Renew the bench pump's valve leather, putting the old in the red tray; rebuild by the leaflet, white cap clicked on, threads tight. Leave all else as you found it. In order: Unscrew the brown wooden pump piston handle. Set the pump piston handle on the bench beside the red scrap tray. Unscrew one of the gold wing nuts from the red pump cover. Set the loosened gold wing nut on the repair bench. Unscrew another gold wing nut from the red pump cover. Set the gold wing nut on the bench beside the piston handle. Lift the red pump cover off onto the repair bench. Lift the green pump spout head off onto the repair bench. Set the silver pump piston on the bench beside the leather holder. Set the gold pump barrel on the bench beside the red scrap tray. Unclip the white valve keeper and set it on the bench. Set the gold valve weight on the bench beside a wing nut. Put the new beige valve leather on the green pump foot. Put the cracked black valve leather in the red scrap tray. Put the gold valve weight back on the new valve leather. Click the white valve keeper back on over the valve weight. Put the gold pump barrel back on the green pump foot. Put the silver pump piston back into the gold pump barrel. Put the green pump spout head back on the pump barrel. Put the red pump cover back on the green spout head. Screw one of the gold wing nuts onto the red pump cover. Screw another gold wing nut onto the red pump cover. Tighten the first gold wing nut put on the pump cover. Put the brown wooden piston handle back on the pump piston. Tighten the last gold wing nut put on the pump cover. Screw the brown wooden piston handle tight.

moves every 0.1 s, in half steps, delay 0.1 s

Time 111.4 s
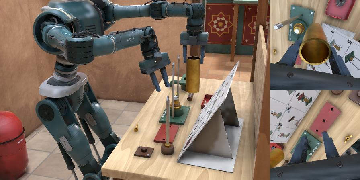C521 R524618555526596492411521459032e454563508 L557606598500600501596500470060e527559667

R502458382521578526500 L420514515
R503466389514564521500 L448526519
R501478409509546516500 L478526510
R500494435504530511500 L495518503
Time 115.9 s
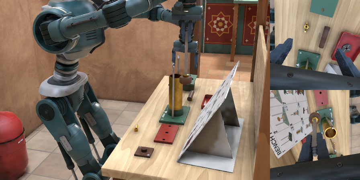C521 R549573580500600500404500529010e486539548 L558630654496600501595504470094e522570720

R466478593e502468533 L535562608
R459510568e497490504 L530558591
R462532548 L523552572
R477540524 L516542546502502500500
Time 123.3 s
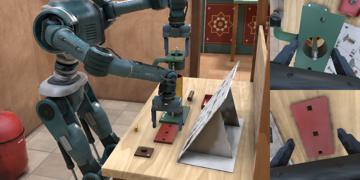C521 R527661555500600499404500529095e468578519 L541598599500600500596500470074e527548673

R500500502502500500500
hold
hold
R498498500
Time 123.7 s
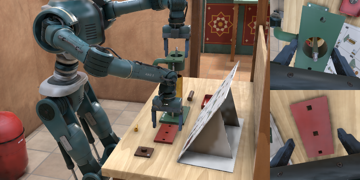C521 R527661555500600500404500529095e468578519 L541598599500600500596500470074e527548673

hold
hold
L498490502
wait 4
R498502502 L498496502
R498506502 L498502502502500502500
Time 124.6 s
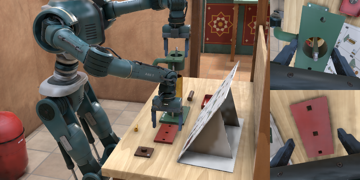C521 R527661555500600500404500529095e467578519 L540598599500600500596500470074e527548673

R498508502 L498506502
R500506500 L498504500
R500506500 L498502500
R498506502 L498502500
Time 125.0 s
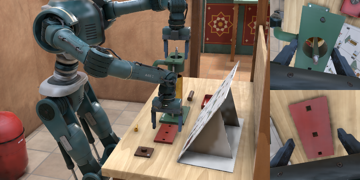C521 R527662555500600500404500529095e468579519 L540601599500600500596500470074e527550673

R498506502 L498504500500500502500
R500506500 L498504502
R500506500 L498504502
R500506502 L498504502
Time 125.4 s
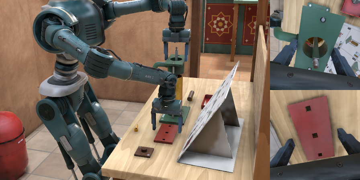C521 R527664555500600500404500529095e468579519 L540603599499600500595501470074e528551673

R500506500 L498504500
R500506500 L500504500
R498506500 L500504500e498496500
R498506500 L498504502
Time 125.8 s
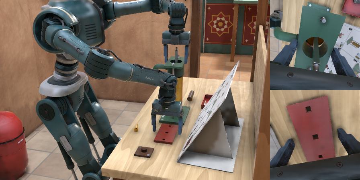C521 R527665555500600500404500529095e468580520 L540605599499600500596501470074e528552673

R498506500 L498502500
R500504500 L498502500
R500506502 L498504502
R500506500 L498502502
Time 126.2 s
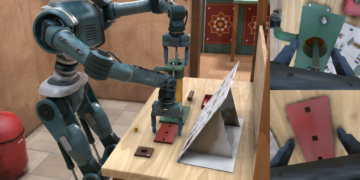C521 R527667555500600500404500529095e468581520 L540608599499600500596501470074e528553673

L500498502
hold
L498494500
hold
R500500500498502500469 L498502500500500500520
